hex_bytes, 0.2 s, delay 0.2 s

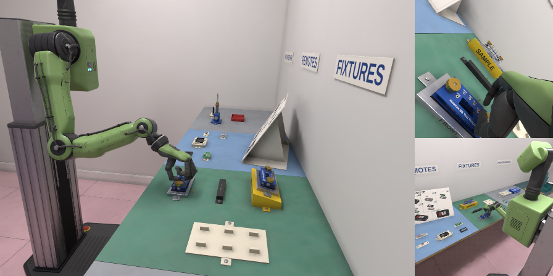R -67 438 839, 13 95 -28, 99 -15 -6, 5, tips 18 32 107, 18 61 108, 7 43 74, -10 40 66. Base. Camera 475, 1 31 95, 100 -4 0

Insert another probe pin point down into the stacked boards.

7E38337B08087FF81AF50800800800800800800800800800800800800800800800
